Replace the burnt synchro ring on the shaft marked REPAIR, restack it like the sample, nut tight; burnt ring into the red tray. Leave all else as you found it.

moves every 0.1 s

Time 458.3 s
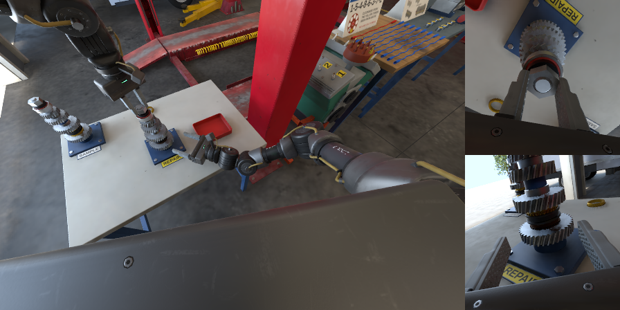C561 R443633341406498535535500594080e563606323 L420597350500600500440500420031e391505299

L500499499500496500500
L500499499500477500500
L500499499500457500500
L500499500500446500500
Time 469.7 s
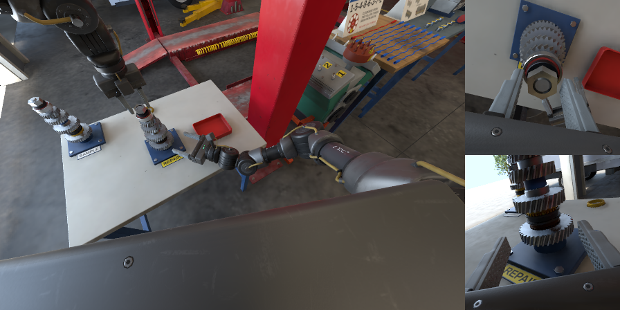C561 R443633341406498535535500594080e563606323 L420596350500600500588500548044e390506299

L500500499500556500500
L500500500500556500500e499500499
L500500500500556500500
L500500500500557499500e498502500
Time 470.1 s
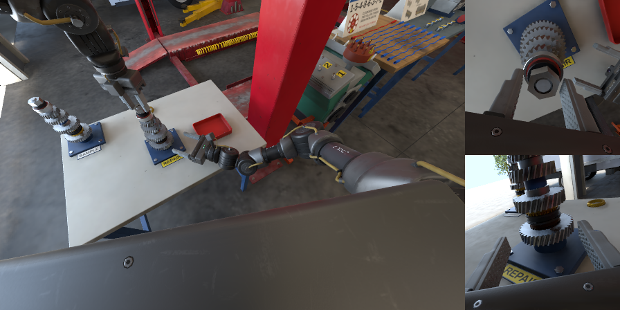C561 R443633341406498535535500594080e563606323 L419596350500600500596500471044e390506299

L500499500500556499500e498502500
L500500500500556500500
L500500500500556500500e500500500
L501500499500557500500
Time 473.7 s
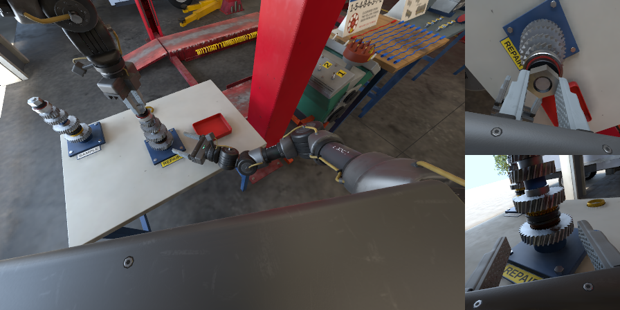C561 R443633341406498535535500594080e563606323 L420596350500600500507500600031e387511300

L498497500500444500500e501496499
L498497500500443500500e501496499
L498497500500443500500e501497499
L498497499500444500500
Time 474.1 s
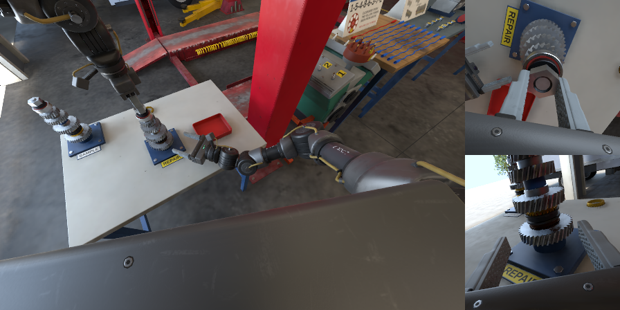C561 R443633341406498535535500594080e563606323 L420596350500600500433500574031e388510299

L498497499500444500500e500499499
L498497499500447500500
L499496499500466500500e501497499
L499497499e501497500
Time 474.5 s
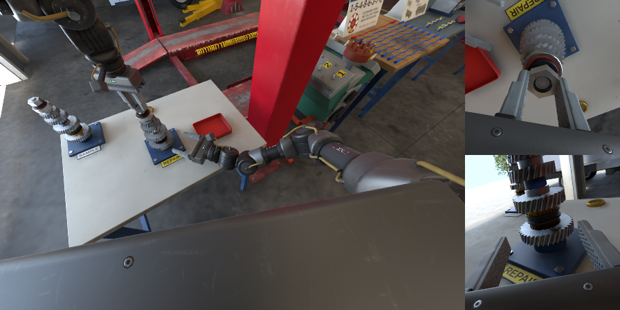C561 R443633341406498535535500594080e563606323 L420595350500600500401500515031e387510300

L499497499
hold
L500499499500500500500
hold
hold
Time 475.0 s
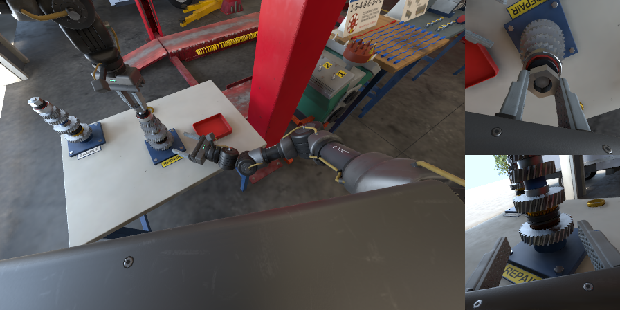C561 R443633341406498535535500594080e563606323 L420595350500600500401500513031e387510299

L500491499
L499483498
L496482493500502500500e500484490
L493487485500504500500e495482485
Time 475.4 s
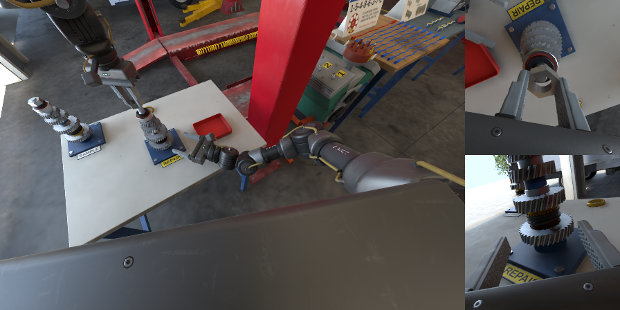C561 R443633341406498535535500594080e563606323 L419589348500600500401500515031e388506297

L486494474500507500500e482487479
L480501465500509500500e470495474
L475513460499511500500e464504473
L476523460499512500500
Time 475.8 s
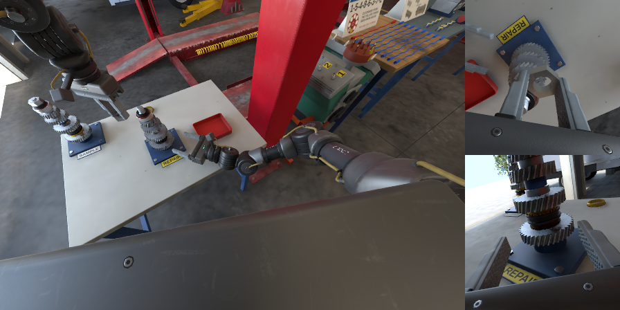C561 R443633341406498535535500594080e563606323 L410592334500600500404500528031e377504288

L480533465499511500500
R499500501500500500497 L485540472500510500500
R491500504500500500497 L487545477500509500500
R481500507 L488548479500508500500
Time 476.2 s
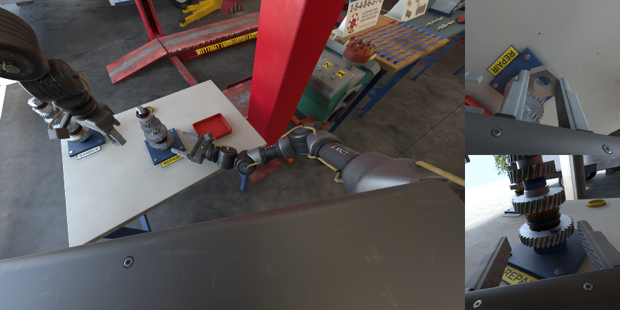C561 R440633342406498535535500594077e561606323 L403609323500600500409500542031e365513282

R470500510 L489550481500508500500
R463500513 L490550483500507500500e483542499
R461500514 L492551487500505500500e488543502
R464500513 L494552490500504500500e490544502
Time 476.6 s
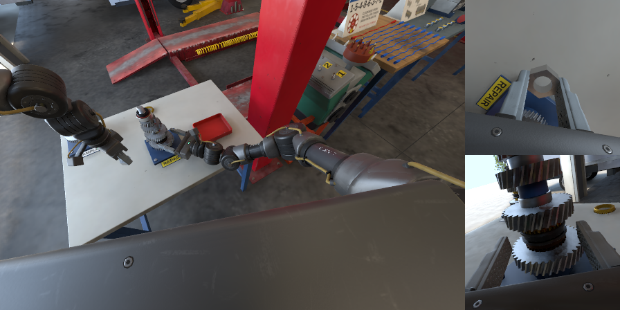C561 R426633348406498535535500594077e549606322 L400630317500600500413500550031e360529282

R470500510 L498551495e494542504
R476499509 L500548498
R481499507 L500538499
R485498505 L500527500
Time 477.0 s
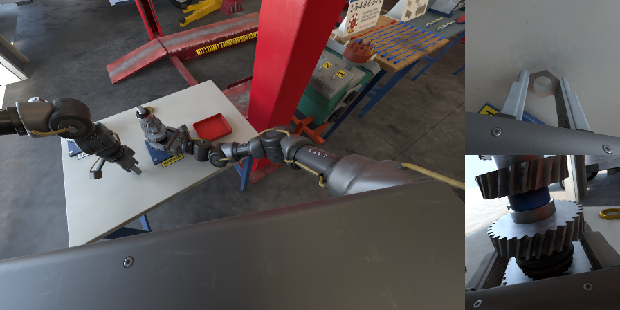C561 R416633351406498535535500594077e537606319 L399649315500600500414500551031e359545285

R491495503 L501517500
R497493501 L501511500
R500495501
hold
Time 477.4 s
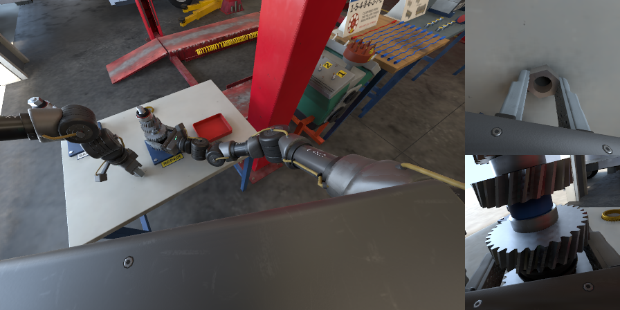C561 R414632352406499535535501594077e535605319 L399653316500600500414500551031e359549285

L501499499
R500495500501500501460 L500500499500500500519
R500495500501500501460
R500495500501500501460
R501495502501500500460 L501499499
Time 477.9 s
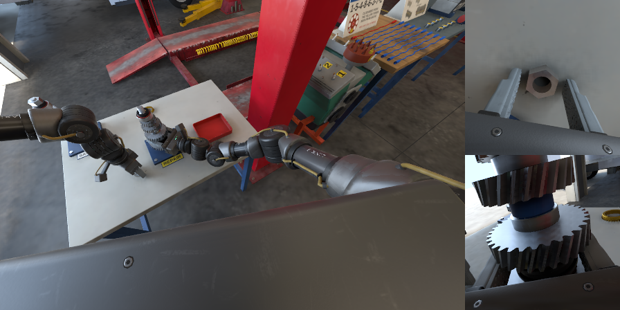C561 R415632352406498535535500594063e535605319 L399653315500600500414500551050e359549285

R500494500500500500490
R500494500500500501490
R500494500501500501490
hold
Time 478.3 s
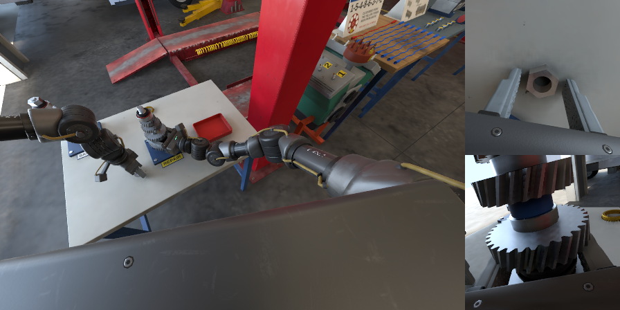C561 R414632352406499535535500594063e535605319 L399653315500600500414500551050e359549285

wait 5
L501499499
L502498499
hold
hold
hold
R501490500 L501489499
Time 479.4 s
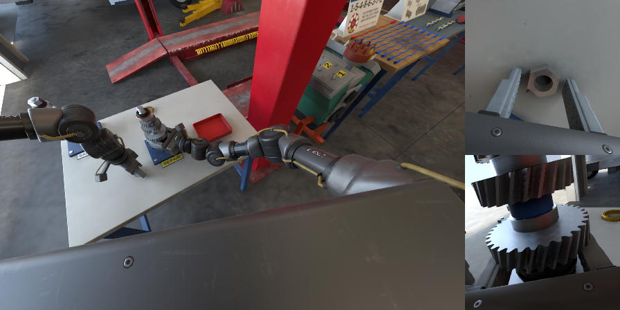C561 R414632352406499535535500594063e535605319 L400653315500600500414500551050e359548285

R501485500 L501479499
R501480500 L501472499501502500500
R500475500 L502472498502505500500
R500469500 L503473499504513499500
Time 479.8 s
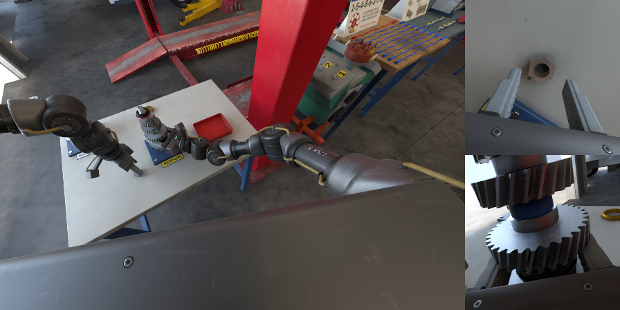C561 R415632351406500535535500594063e537604319 L400643315501600501416500554050e359543282

R500466500 L504475500507524497500e492485485
R500460500 L505479501510532497500
R500460501 L505483502512536498500
R500462500 L505485503514538499500
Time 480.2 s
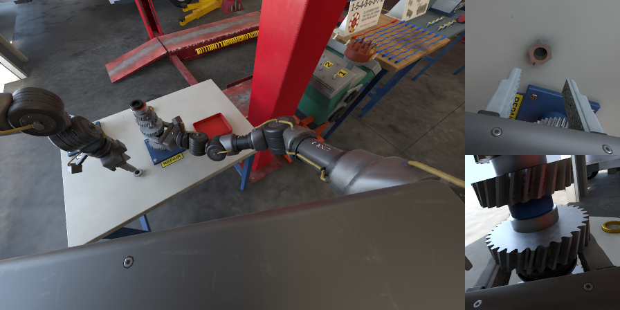C561 R415621351406499535535500594063e539599324 L401635317507599512444494583050e353538275

R501475500e500489507 L504488503515539500500
R500472501e502487508 L503490504516539502500
R500465500e503483511 L504491504516537504500
R501459500e503480513 L505490503517537505500
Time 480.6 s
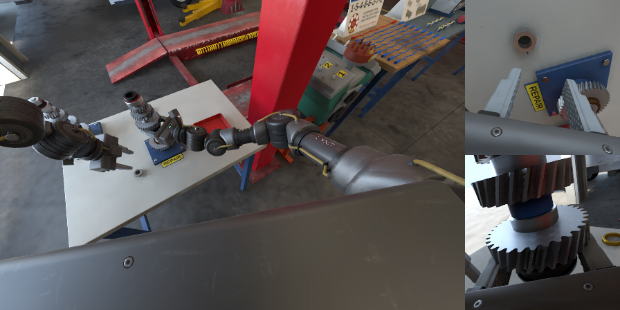C561 R415613351406499535535500594063e540595327 L402631319516595527496474596050e348540265

R501456500e503476514 L504490504518537506500
R501459500e502477512 L503491503519536508500
R501460500e502478511 L503492503520535509525
R501460500e502478510 L504492503521534510500
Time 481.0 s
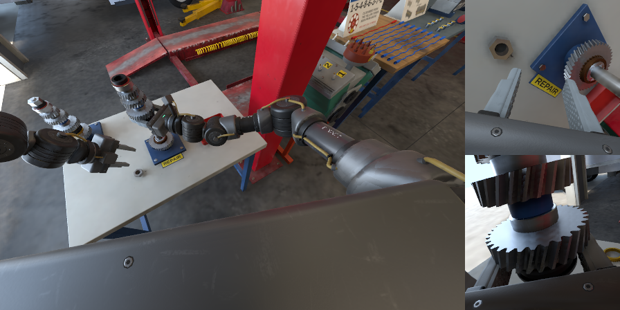C561 R415600352406499535535500594063e542586332 L403628321524588541546452575054e343543254

R500458500e501477510 L504491503521533512500
R501462500e501480508 L504490503522533513500
R501469499e501483506 L504491503523532514500
R504477502e503487505 L504491502524531515500
